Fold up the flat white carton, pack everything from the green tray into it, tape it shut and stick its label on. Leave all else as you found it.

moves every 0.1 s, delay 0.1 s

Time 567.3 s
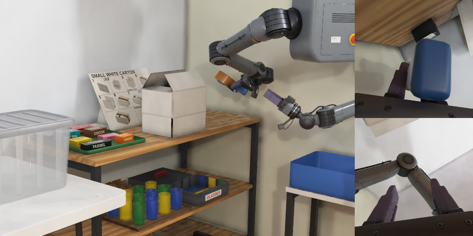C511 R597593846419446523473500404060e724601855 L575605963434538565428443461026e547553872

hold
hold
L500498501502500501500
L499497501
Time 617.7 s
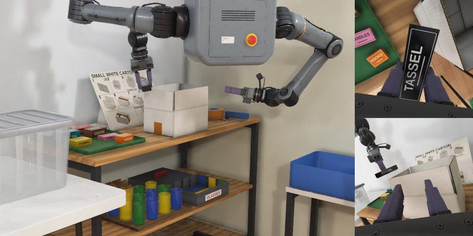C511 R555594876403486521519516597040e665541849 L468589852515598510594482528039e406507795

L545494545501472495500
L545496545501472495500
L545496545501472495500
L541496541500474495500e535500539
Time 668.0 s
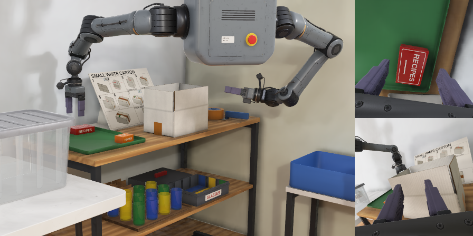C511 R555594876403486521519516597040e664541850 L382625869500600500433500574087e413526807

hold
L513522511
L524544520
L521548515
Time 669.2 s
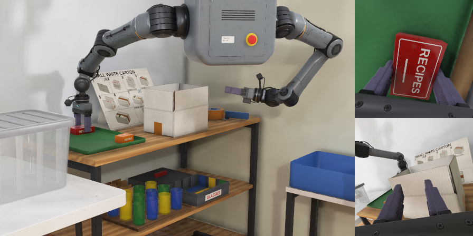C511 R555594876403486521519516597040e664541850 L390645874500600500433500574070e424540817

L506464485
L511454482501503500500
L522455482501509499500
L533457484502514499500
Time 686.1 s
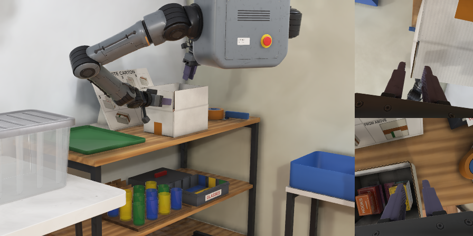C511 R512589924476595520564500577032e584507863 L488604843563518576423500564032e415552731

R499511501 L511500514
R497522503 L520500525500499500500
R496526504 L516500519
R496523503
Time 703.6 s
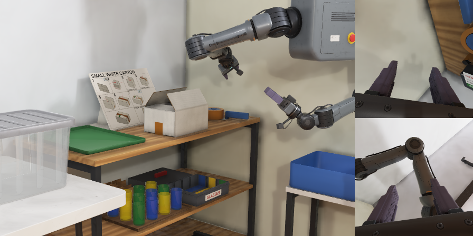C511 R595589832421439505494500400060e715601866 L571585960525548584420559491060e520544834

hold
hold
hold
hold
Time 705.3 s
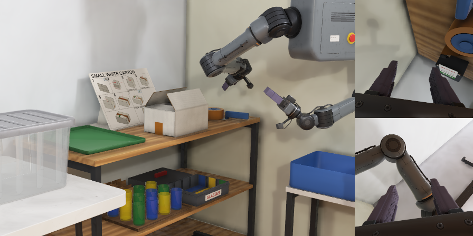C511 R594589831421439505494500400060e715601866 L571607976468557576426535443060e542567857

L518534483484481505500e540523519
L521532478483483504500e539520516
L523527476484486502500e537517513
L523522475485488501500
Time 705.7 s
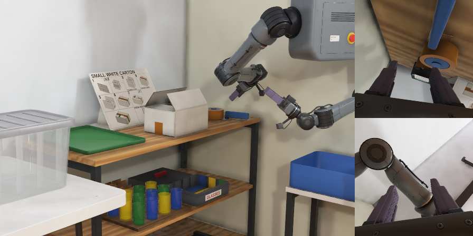C511 R595589831421439505494500400060e715601866 L580621967449570550441514420060e559576864

L521516477486490501500
L516511483490493500500
L511507489494496500500
L504503494497499500500
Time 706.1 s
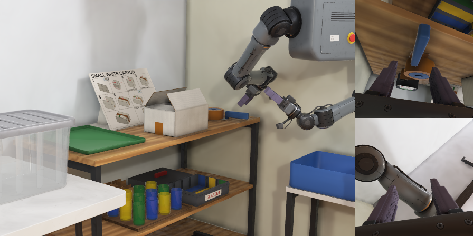C511 R595589831421439505494500400060e715601866 L587626959444576532451501413060e568579866

L501500499
hold
hold
L485513508503500505494
L470527516505499510500
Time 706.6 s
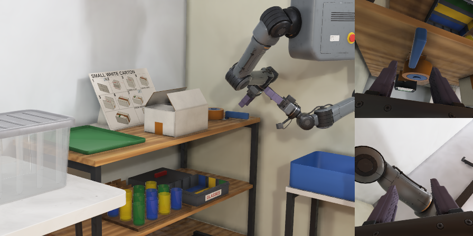C511 R595589831421439505494500400060e715601866 L587627960444576533450500413060e568578867

L466530518506499510500
L472527516505500508500
L479525511
L486520507501501501460
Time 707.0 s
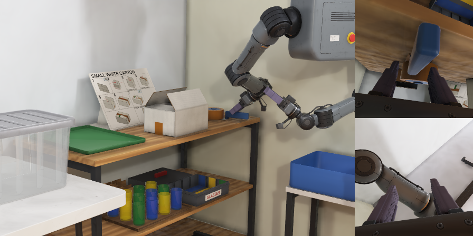C511 R594589831421439505494500400060e715601866 L573640967433565537452499413054e569575872

L494512504501501500460
L498504501500500500460
hold
L500497500
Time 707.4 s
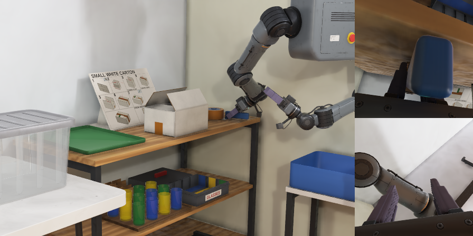C511 R594589831421439505494500400060e715601866 L571644968433564537451500413026e570576872

L501481499499501501500
L501461500498504504500
L501450498495512513500
L503450496491521522500
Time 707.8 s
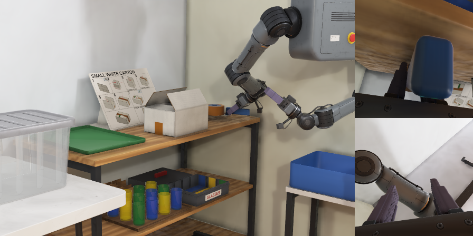C511 R595589831421439505494500400060e715601866 L571633968433563539447495416026e562572871

L505454494489524525500
L505455493488525526500
L505455494488525526500
L505458495490522525500
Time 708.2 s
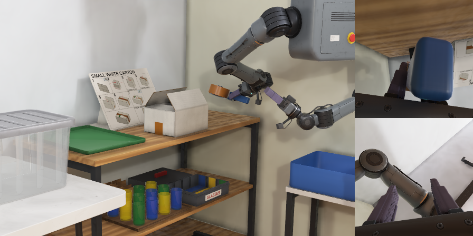C511 R595589831421439505494500400060e715601866 L574613965431546556428460444026e549557874

L503473497494513516500
L501490499498504506500
hold
hold
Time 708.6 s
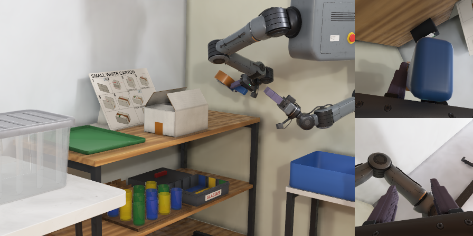C511 R595589831421439505494500400060e715601866 L575605963434539564428442461026e546551875

L499498501502500501500
hold
B499503499
B496512496
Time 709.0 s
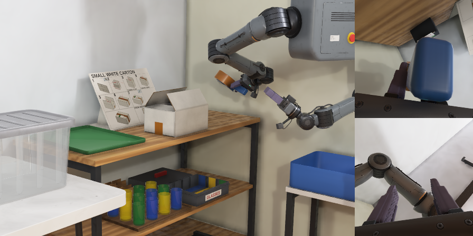C511 R594589831421439505494500400060e714601866 L575605964434538564429442460026e545551875

B492524493
B489536490
B486546487
L499499499 B483553484
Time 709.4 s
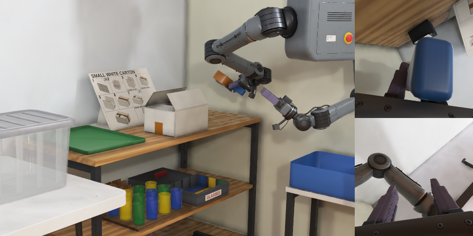C511 R586589824421439507491500400060e705601853 L569605957435538566428442462026e536551867

B482557482
B482559482
B482557483
L500498501502500501500 B483553484
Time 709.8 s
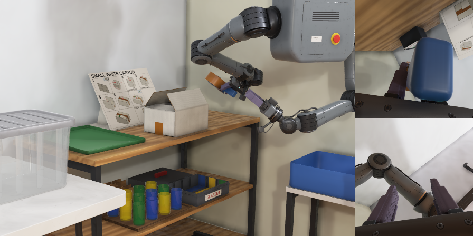C511 R566589809421439511486500401060e686601832 L557605942439538569426442466026e519551855

L501498501 B485546486
B488537489
B492526492
B496513496
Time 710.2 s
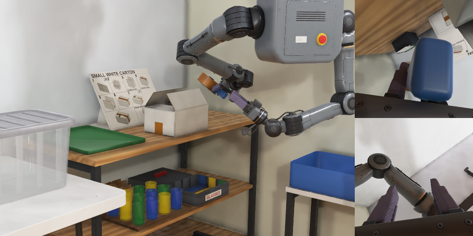C511 R550589798422439514482500402060e673601817 L547605931442537572425442469026e507550847

hold
hold
hold
hold
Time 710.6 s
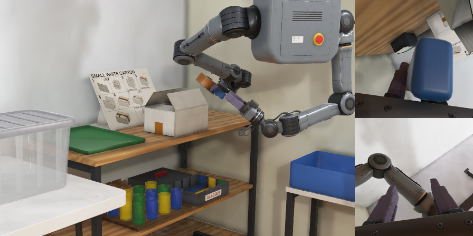C511 R550589797422439515481500402060e673601817 L546605931442537572424443469026e507550847

hold
hold
hold
R490500527501495488534 L494479514495511513500
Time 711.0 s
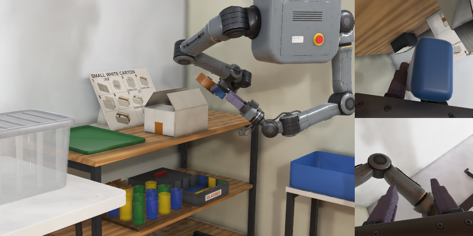C511 R549589797422439515482500402060e673601817 L546605931442537572424442469026e506550847

R480500554503490477500 L488460529488523526500
R478500567505489473500 L484449539487526530500
R480501564504489472500 L485452535487525530500
R482502559503489472500e504483571 L486455530487526530500
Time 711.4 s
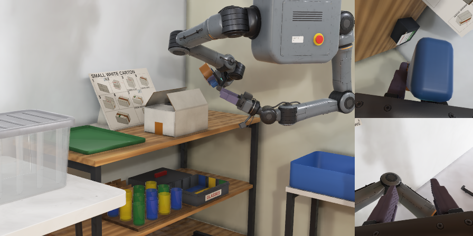C511 R541589819405468501496508400064e680599845 L541588943455533583446416505026e498533847

R482502561504489473500 L487454531487526530500
R481501563504488473500 L486452533488525530500
R482501562504488472500 L486455531487525529500
R484502562504489472500 L485456527485524528500
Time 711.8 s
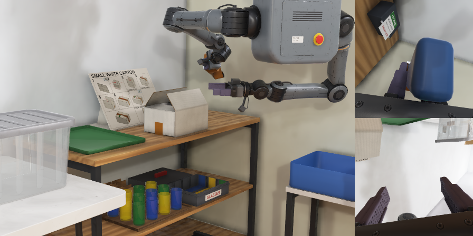C511 R533589846402509483518511402094e674585877 L535569956476537589498408538026e496506847

R484502563504489472500e461443563 L485458523483521528500
R484502563504489473500e453438553 L484463512478515527500
R482501562504490474500e445438539 L483469501473508526500
R473502555503492479500e438444523 L482473492470502526500
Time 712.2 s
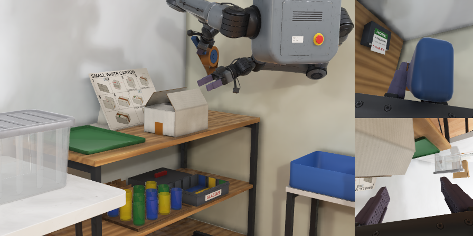C511 R526590874418548470537506407094e654560900 L528553964480559579548436560026e506487849

R462503547502494485500e434444510 L483476489472499524500
R455505537501497492500e435453497 L490484492483499514500
R452506530e440463485
R464506520e457475484 L499501499
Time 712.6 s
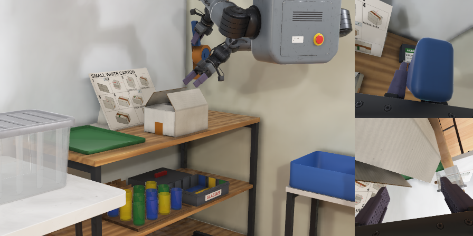C511 R508591893430563465545499411094e626539899 L522544960462574555561475575026e522480854

R485502510501501500500 L500500500501500500500
R499502504
hold
L500499500
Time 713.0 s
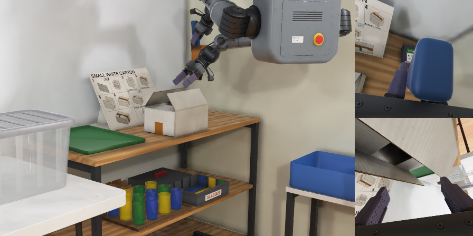C511 R502592897430563466544500410094e621536897 L522545960462574556561475575026e522480854

hold
hold
R499500499
R499500499 L500499500
hold
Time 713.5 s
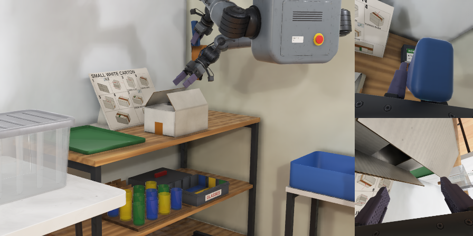C511 R502592896430563466544500410094e621536897 L522545960462574556561475575026e522480854

hold
R500501501
R500507501499499500500
R500513502499498500495
R500512501499499499500
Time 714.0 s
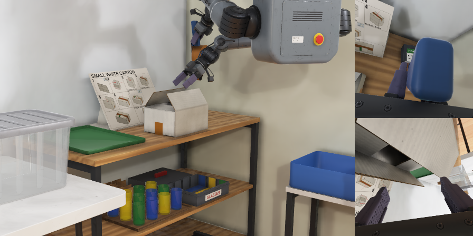C511 R502595897431563464545499411094e620537896 L522545960462574556561475575026e522480854

R500509500500500500486
R500506500500502500500
R501505501499504500492
R500504501499505501500
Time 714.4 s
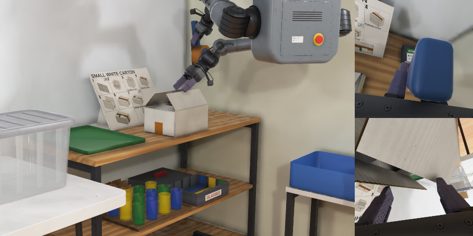C511 R501598897430563465544499410075e620539896 L522545960462574556561475575026e522480854

R500505501500506501492
R500506500500507501500
R500506500499508501493
R500506501499509501500
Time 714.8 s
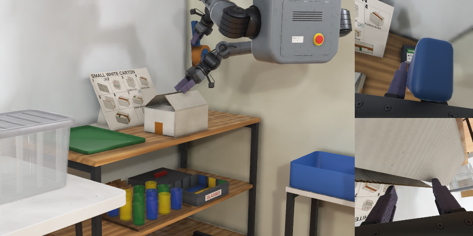C511 R501600897426561471535499406059e625544897 L522545960462574556561475575026e522480854

R500507502499510501494
R500508501499511501500
R500509501500512501495
R500510500500513501500
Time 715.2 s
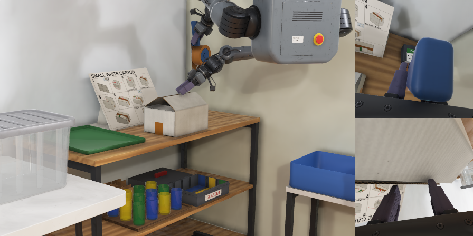C511 R501602897421559483520498402047e630551897 L522545960462574556561475575026e522480854

R501510501500513502497 L501502498500500500500
R501511500500513502500 L505516490498500502500
R501512500500514501500 L510532482495500504500
R501512499500513501500e504512494 L513540477493500504500
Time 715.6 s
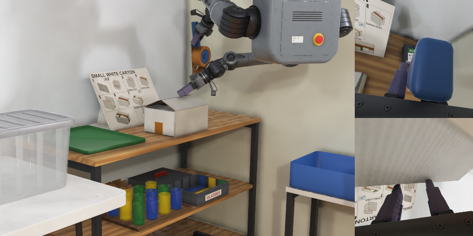C511 R501606898417556499500498400044e634558894 L523550957460574554561478576026e522482855

R501513499500512501500 L512539477492500504500
R500514500501511501500 L511538477492500504500e510511509
R500514499501509501497 L511538477493500504500e511510508
R501514498501507501500 L510537476494500504500
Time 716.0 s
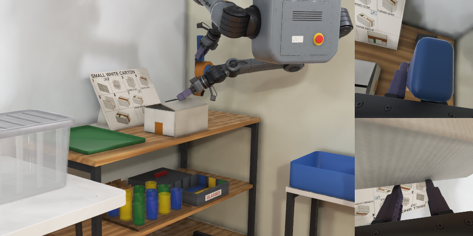C511 R501610898417554514483499402044e635563891 L529568947455577544563492578026e526487859

R502515500501505500500 L507534477494500504500
R501517500 L499526477496500502500
R501517500 L491515479
R501513500500500499500 L491505488
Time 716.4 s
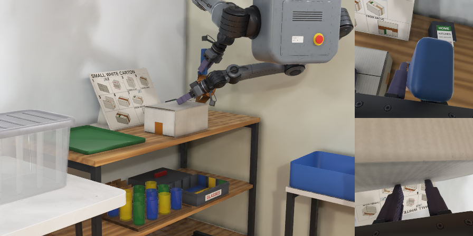C511 R501614898417552519477500403041e635566889 L530581937451578539563501578026e524491859

L498501496499500500500
R505513500
hold
hold
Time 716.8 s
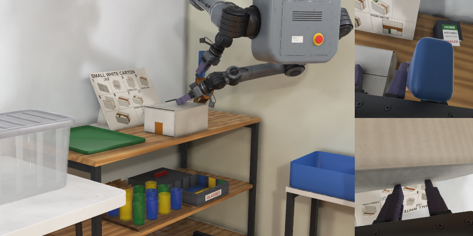C511 R501614898416551520477500403041e635566889 L528582935451578538563501578026e523491859

hold
L502499499
L502499498
hold
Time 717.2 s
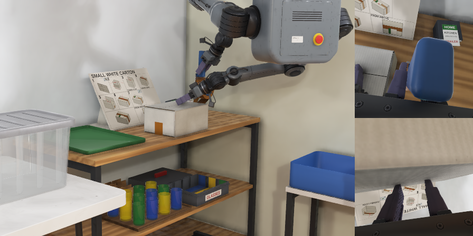C511 R500614898416551520477500403041e635566889 L528582935451578538563501578026e523491859

hold
hold
L497500494
L492500487
L488499483
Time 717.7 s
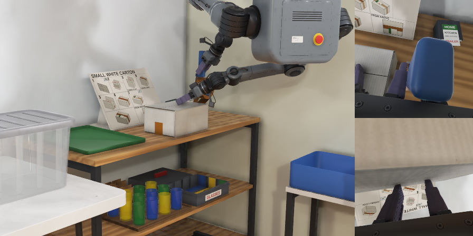C511 R501614898416551520477500403041e635566889 L527582933451578538563501578026e520490858

L487499483
L491500488
L495500492496500502500
L498492495
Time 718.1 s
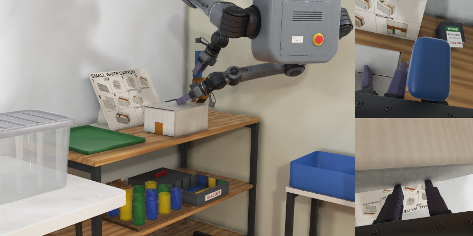C511 R501614898416551520477500403041e635566889 L523582928453578541563497578027e514489854

L498484496
L496479494499500501500
L494479492500500500500
L492480489502500499500e488485486
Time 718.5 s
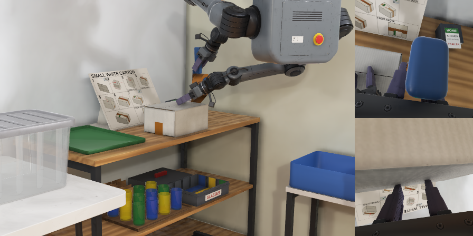C511 R501614898416551520477500403041e635566889 L522575927454578542563496578028e511484851

L490482486503500497500e483486482
L488486484504499496500e479490479
L488492484505499496500e477495478
L486498481505500496500e473499476
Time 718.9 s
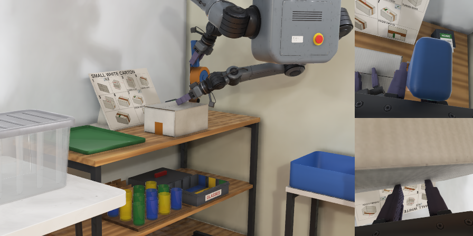C511 R500614898416551520477500403041e635566889 L518568922459578548562485577026e501480841

R505511499500499497479 L484501479506500495500e470502472
R507502497500496497500 L487502482505500495500
R512493494500493497500 L490503485504500496500
R524491487500495498500 L489504486505500496500
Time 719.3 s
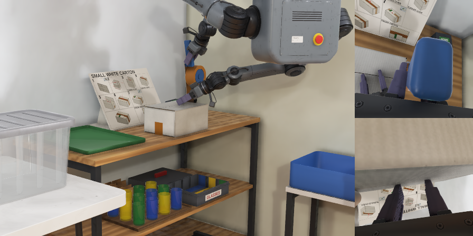C511 R503613897416552516481500402040e638565891 L512568914464576555561475575026e490481829

R532494480e532502510 L485505483505500495500
R528503479 L484506478506500494500e468522462
R517507487 L481507476507500494500e466530454
R507513493 L475508472508500493500e468532441
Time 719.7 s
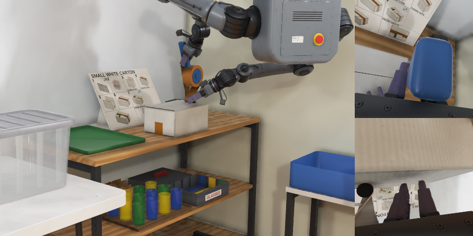C511 R514612890416553514484500401020e649567894 L506569906471572563558461571026e476490812

R501516498 L472510467508500493500
R500513499 L470511463508500493500
R503514498 L469511461508500493500
L470512460508500493500
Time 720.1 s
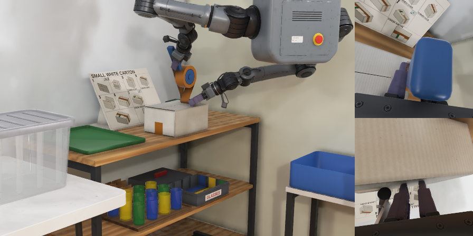C511 R514614889415551514484500401020e649568893 L494571892480565573552444564026e467509775

L469513459508500493500
L467513458507500494500e527532426
L462515453508499493500e535519430
L456519446510499491500
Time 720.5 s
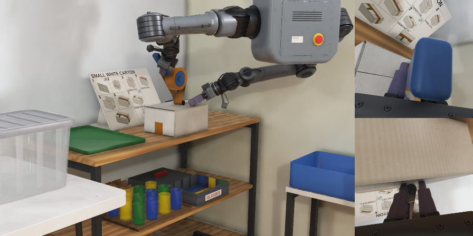C511 R514614889415550514484500401020e649568893 L480576875487555582545429554026e479525739

L455522444511499490500
L456524445512499490500e535512463
L459525450511499491500e526512476
L463524454510499492500e516512488
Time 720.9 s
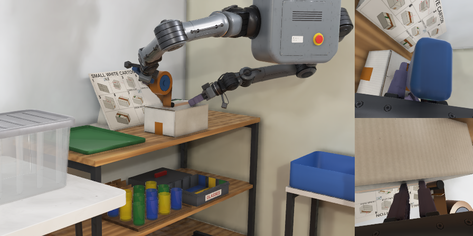C511 R514614889415550514484500401020e649568893 L460584851495538592531412537026e495531721

L469521461507500494500e509509494
L475516468504500496500e504506498
L484516479501499498500e502506500
L494515492
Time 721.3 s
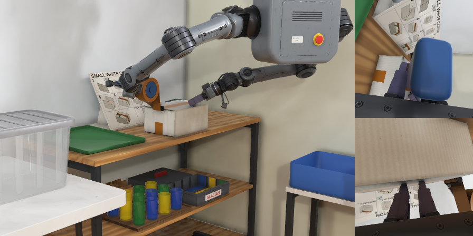C511 R514614889415550514484500401020e649568893 L448593835498528596522407528026e498534719

L503513503
L510507511
L509509510
L505515504
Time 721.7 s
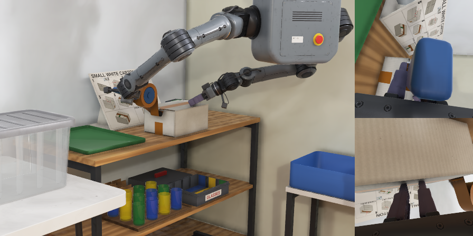C511 R514614889415550514484500401020e649568893 L449598837498528596522406528026e496537721

L505506504496501503500
L509486509488500510500
L512472514482500515500
L516469517481501516500e495475500
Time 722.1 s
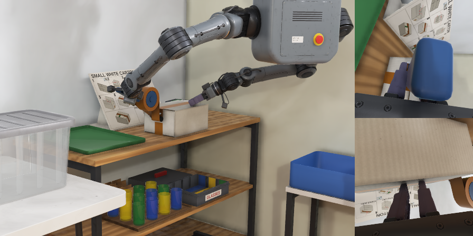C511 R514614889415550514484500401020e649568893 L451597840493541591532415541026e494528721

L521471522481501515500e490484508
L524475527481500515500e481487518
L519482522487500511500e481492521
L511491513495500504500e489498512
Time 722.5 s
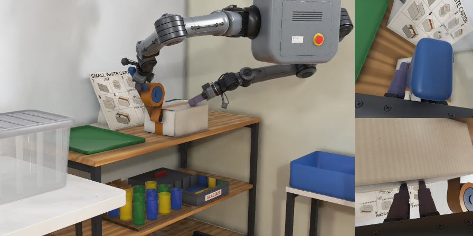C511 R514614889415550514484500401020e649568893 L460585851480564574551442563026e487522728

L505498504500500500500
hold
L495500492
R504513499499500497510 L486498482502500499500
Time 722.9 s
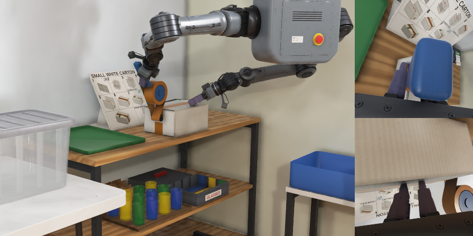C511 R514614889415550514484500401020e649568893 L462585852479565573552444565026e487522728

R509501502501499497500 L483483477504500497500
R517482508505499496500 L486460481507500494500e520502480
R517469525511498498500 L488448497507500495500e510502490
R514471544516496499500 L487446515505499497500e492499508
